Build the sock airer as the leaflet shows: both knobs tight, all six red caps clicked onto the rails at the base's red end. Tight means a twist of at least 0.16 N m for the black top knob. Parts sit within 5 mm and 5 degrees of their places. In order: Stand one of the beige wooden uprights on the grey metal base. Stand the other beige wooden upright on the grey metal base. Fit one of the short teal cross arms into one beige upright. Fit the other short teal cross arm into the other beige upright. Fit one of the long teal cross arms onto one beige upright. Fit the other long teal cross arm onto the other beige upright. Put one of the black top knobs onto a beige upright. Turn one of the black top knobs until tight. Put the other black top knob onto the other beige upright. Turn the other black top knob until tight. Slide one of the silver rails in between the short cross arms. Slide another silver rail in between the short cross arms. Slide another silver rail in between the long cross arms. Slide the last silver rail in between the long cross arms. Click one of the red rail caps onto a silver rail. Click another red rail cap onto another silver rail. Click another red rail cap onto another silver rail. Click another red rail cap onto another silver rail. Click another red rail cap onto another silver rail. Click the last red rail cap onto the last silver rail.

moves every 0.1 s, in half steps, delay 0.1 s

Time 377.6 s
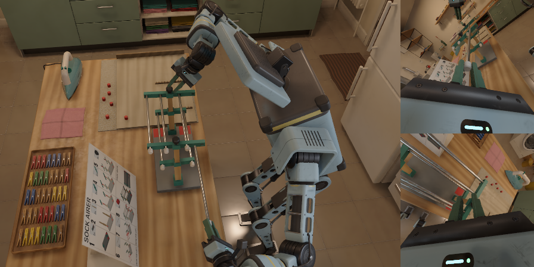C549 R475758533444583502431452554021e513720607 L512777393468510594556582510017e587804377

R463504617483540499500e538534584 L512514503
R464508616480542500500e540538576
R467522615478544499500e539544569
R469538609478546499500e536548561
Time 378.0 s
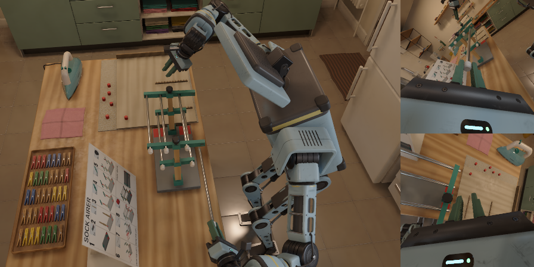C549 R467760559446584507451462578021e521728625 L515780393469510594556582510017e590807379

R471554601477550498500e533550553
R474574589477550498500e530550545
R478590576477550498500e528550539
R483600560478548499500e522546530
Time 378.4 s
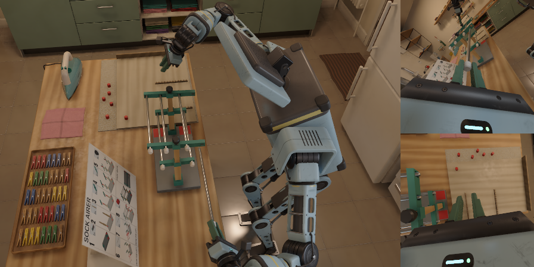C549 R461773580450586511483478596021e528739637 L514779393469510594556582510017e590807379

R487610547479546497500
R490608535480540500500
R494606532483538499500
R495588524485532500500
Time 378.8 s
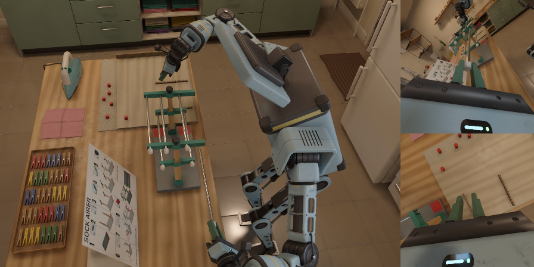C549 R458796589455589513515493599021e532749642 L514780393469510594556582510017e590807379

R496564518489522499500
R498538510494514499500
R498516504
hold
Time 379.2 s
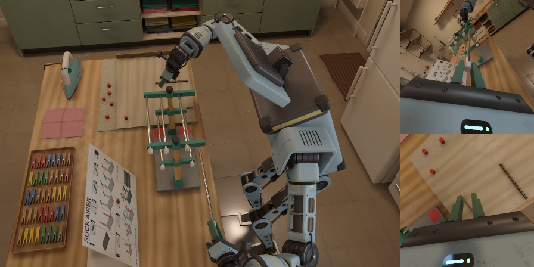C549 R457808593458590513531500595021e532754643 L514779393469510594556582510017e590807379

hold
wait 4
L502500501
L505498503
L508496506
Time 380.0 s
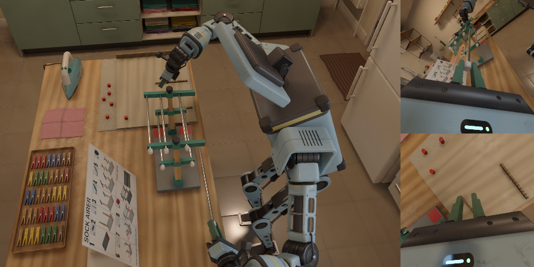C549 R457808593458590513530500595021e532754643 L515780393469510594556582510017e590807379

L508496506
L508496506
L509496504
L508496506
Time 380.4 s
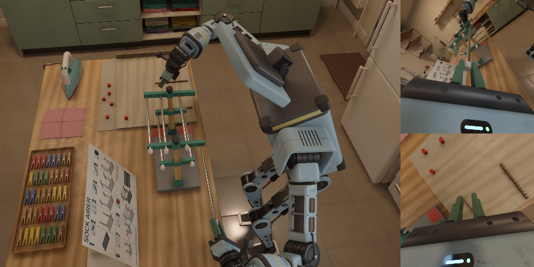C549 R457808593458590513530500595021e532754643 L517779395469510594556582510017e592807379

L506496507
L502498510
L499500511
L499500511498500499500
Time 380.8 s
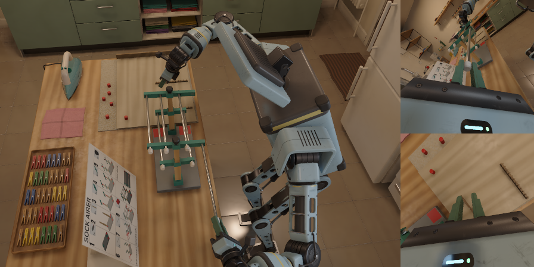C549 R457808593458590513530500595021e532754643 L518778396469510594556582510017e593808380

L499500511
L499500511
L497500512
L497500512
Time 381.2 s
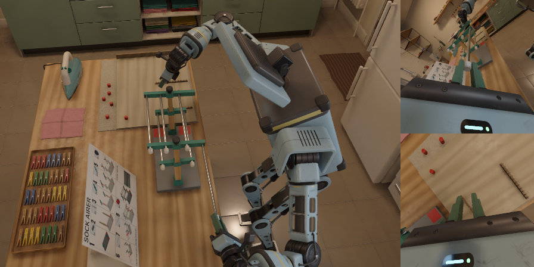C549 R457808593458590513530500595021e532754643 L517778399469511594557582509017e593809380

L499500511
L500500509
hold
hold
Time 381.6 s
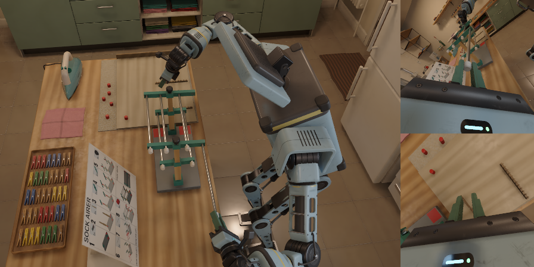C549 R457808593458590513530500595021e532754643 L517778401469511594557582509017e593810381

hold
L497500521
L493502548
L492506574
L489506590502498501500
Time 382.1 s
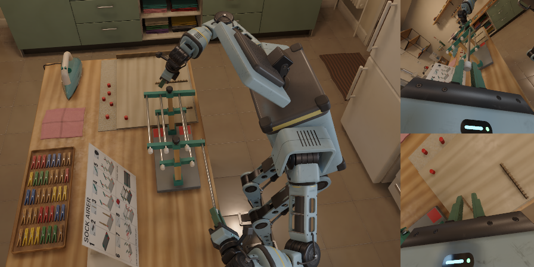C549 R457808593458590513530500595021e532754643 L516778406469511594557582509017e593811382

L488504602
L488502607500498500500
L487500609
L487500609500496500500
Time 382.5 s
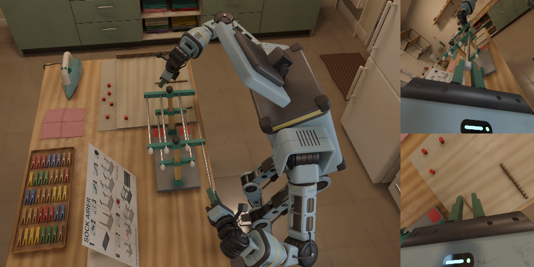C549 R457808593458590513530500595021e532754643 L514779427467511594557582511017e593817387

L485500608
L484500605500496500500
L485498599
L487498586500498500500
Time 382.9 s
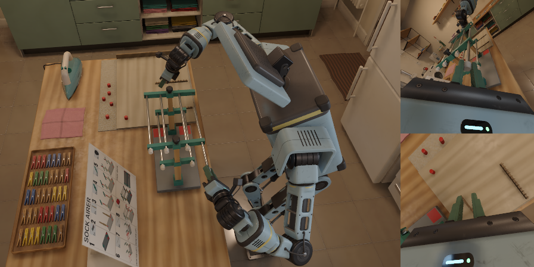C549 R457808593458590513530500595021e532754643 L510779450465511593557582512017e589820390

L489500566500498500500
L492500545
L496500522
hold
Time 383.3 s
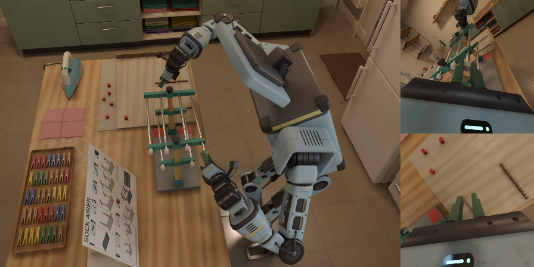C549 R457808593458590513530500595021e532754643 L508779465464511593557582512017e583821392

hold
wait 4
L498500499
L497500501502502501500
L497500501502506501500
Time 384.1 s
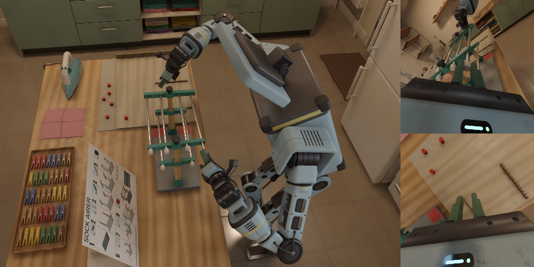C549 R457808593458590513530500595021e532754643 L507779466464511593557582512017e583821392

L497500501502506501500
L497500503502504501500
L498502508
L499500511500502500500
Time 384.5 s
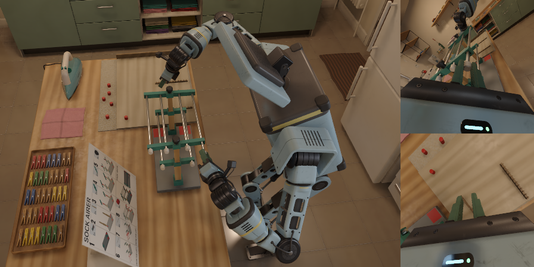C549 R457808593458590513530500595021e532754643 L507779466468510594557582511017e581822393

L499500513
L497500512
L498500510
L499498511
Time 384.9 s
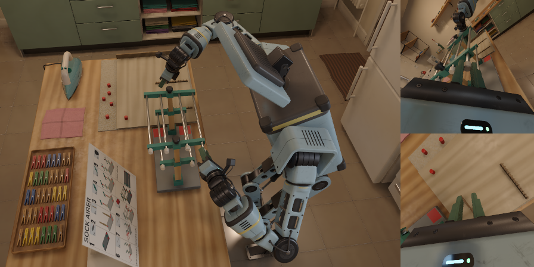C549 R457808593458590513530500595021e532754643 L506779469468510594557582511017e579822394

L499498513
L499500513
L499500511
L499500511
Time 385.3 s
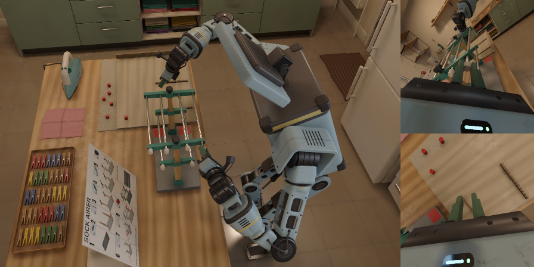C549 R457808593458590513530500595021e532754643 L506779472468510594557582511017e578822394

L499500511500498500500
L499500511
L499500511
L499500511
